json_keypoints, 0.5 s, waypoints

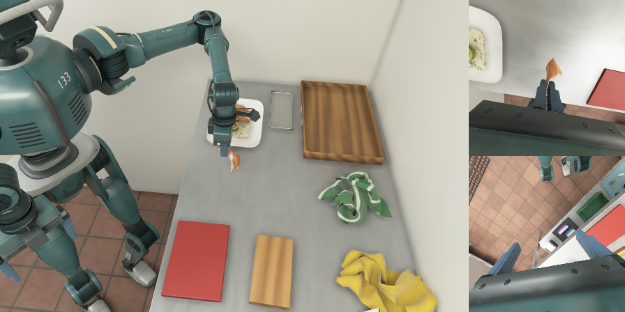R 369 -194 243, 0 0 -100, 0 100 0, 110. L 372 341 123, 1 -1 -100, 55 -83 1, 4. Base. Camera 867 -230 902, -43 54 -73, 76 64 3
{"right": {"points": [368.8, -193.8, 363.0, 368.7, -258.6, 242.9, 368.8, -128.6, 243.1]}, "left": {"points": [371.5, 341.4, 243.2, 379.0, 330.6, 123.4, 365.7, 350.7, 123.1]}, "base": [0.0, 0.0, 0.000]}

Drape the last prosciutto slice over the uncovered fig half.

{"right": {"points": [368.7, -193.7, 363.1, 368.7, -258.7, 243.1, 368.8, -128.7, 243.2]}, "left": {"points": [317.2, 455.0, 240.8, 325.4, 443.1, 120.9, 310.8, 465.4, 120.7]}}
